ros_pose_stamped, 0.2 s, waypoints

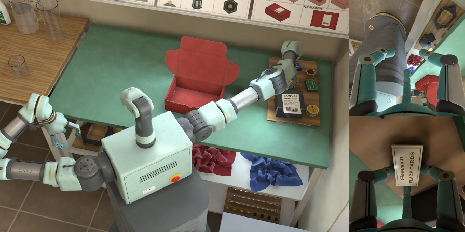R 217 -806 25, -1 0 -100, -99 12 1, 52, tips 0 -35 146, 31 19 146, -26 15 145. L 320 223 167, -1 -26 -97, 99 15 -5, 60, tips 0 38 147, 33 -19 146, -33 -19 146. Base. Camera -764 283 1553, 55 -28 -79, -47 -88 -1
right_pose: {position: {x: 0.2174, y: -0.8058, z: 0.0248}, orientation: {x: 0.662, y: -0.750, z: -0.002, w: 0.001}}
right_gripper: {position: 0.0522}
right_thumb: {thumb_x: 0.0000, thumb_y: -0.0349, thumb_z: 0.1461}
right_index: {index_x: 0.0315, index_y: 0.0192, index_z: 0.1461}
right_middle: {middle_x: -0.0263, middle_y: 0.0154, middle_z: 0.1454}
left_pose: {position: {x: 0.3200, y: 0.2226, z: 0.1675}, orientation: {x: 0.646, y: 0.752, z: -0.101, w: 0.082}}
left_gripper: {position: 0.0602}
left_thumb: {thumb_x: 0.0000, thumb_y: 0.0381, thumb_z: 0.1466}
left_index: {index_x: 0.0331, index_y: -0.0189, index_z: 0.1462}
left_middle: {middle_x: -0.0329, middle_y: -0.0190, middle_z: 0.1465}
base: {forward: 0.0000, left: 0.0000, turn_left: 0.000}

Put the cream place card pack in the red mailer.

right_pose: {position: {x: 0.2174, y: -0.8058, z: 0.0948}, orientation: {x: 0.661, y: -0.751, z: -0.001, w: -0.002}}
right_gripper: {position: 0.0371}
right_thumb: {thumb_x: 0.0000, thumb_y: -0.0240, thumb_z: 0.1433}
right_index: {index_x: 0.0195, index_y: 0.0052, index_z: 0.1411}
right_middle: {middle_x: -0.0211, middle_y: 0.0121, middle_z: 0.1439}
left_pose: {position: {x: 0.3200, y: 0.2235, z: 0.1674}, orientation: {x: 0.645, y: 0.753, z: -0.103, w: 0.082}}
left_gripper: {position: 0.0601}
left_thumb: {thumb_x: 0.0000, thumb_y: 0.0383, thumb_z: 0.1466}
left_index: {index_x: 0.0329, index_y: -0.0186, index_z: 0.1462}
left_middle: {middle_x: -0.0323, middle_y: -0.0187, middle_z: 0.1470}
